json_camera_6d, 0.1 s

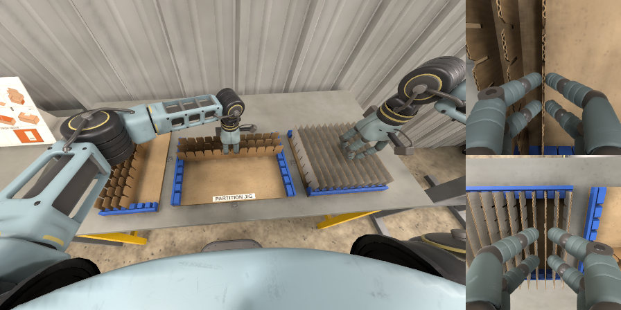R 354 -13 472, 0 54 84, -100 6 -5, 9, tips 19 -12 131, 19 13 131, -19 13 131, -19 -13 131. L -9 -24 634, 0 54 84, 7 84 -54, 2, tips 19 9 131, 19 -9 131, -19 -9 131, -19 9 131. Base. Head -4 57. Camera 592, 0 -54 -84
{"right": {"position": [0.354, -0.013, 0.472], "rotation": [0.078, 0.836, -0.543, -0.997, 0.064, -0.046], "gripper": 0.009, "thumb": [0.019, -0.012, 0.131], "index": [0.019, 0.013, 0.131], "middle": [-0.019, 0.013, 0.131], "ring": [-0.019, -0.013, 0.131]}, "left": {"position": [-0.009, -0.024, 0.634], "rotation": [0.997, -0.062, 0.042, 0.075, 0.839, -0.538], "gripper": 0.002, "thumb": [0.019, 0.009, 0.131], "index": [0.019, -0.009, 0.131], "middle": [-0.019, -0.009, 0.131], "ring": [-0.019, 0.009, 0.131]}, "base": [0.000, 0.000, 0.000], "head": [-0.070, 0.997]}

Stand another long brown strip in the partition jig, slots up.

{"right": {"position": [0.354, -0.013, 0.472], "rotation": [0.078, 0.836, -0.543, -0.997, 0.064, -0.045], "gripper": 0.009, "thumb": [0.019, -0.012, 0.131], "index": [0.019, 0.013, 0.131], "middle": [-0.019, 0.013, 0.131], "ring": [-0.019, -0.013, 0.131]}, "left": {"position": [-0.009, -0.024, 0.634], "rotation": [0.997, -0.061, 0.042, 0.074, 0.839, -0.538], "gripper": 0.015, "thumb": [0.019, 0.016, 0.131], "index": [0.019, -0.016, 0.131], "middle": [-0.019, -0.016, 0.131], "ring": [-0.019, 0.016, 0.131]}, "base": [0.000, 0.000, 0.000], "head": [-0.071, 0.997]}
